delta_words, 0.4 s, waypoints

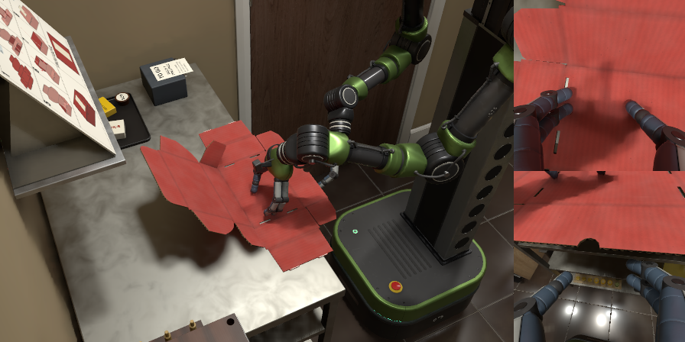R 144 1194 1080, -60 64 -48, -62 0 78, 72, tips 0 -45 146, 12 43 147, -12 44 147. L 12 1131 943, -36 90 -25, -47 6 88, 70, tips 0 44 146, 12 -44 147, -12 -43 147. Base. Camera 2013, 0 74 68, 100 0 0

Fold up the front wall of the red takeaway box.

R left 16 up 65 near 11 tipnear 3 tipleft 4 open 1t500500500i500501500m500500500 L right 1 down 11 tipright 1 open 8t500506500i500500500m500497501 B500500500
